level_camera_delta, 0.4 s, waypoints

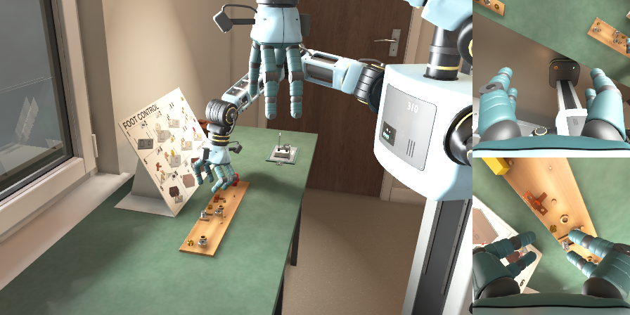R -60 548 1062, -12 99 -11, 67 0 -74, 42, tips 19 -27 112, 19 30 115, -19 31 117, -19 -31 116. L 59 165 628, 0 100 0, -16 0 99, 112, tips 19 66 131, 19 -66 131, -19 -66 131, -19 66 131. Base. Camera 617, 1 39 92, 100 -2 0

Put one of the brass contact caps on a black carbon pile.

R483496490506544491485t500508496i500493494m500493493r500507493 L500500500500500500500 B500500500
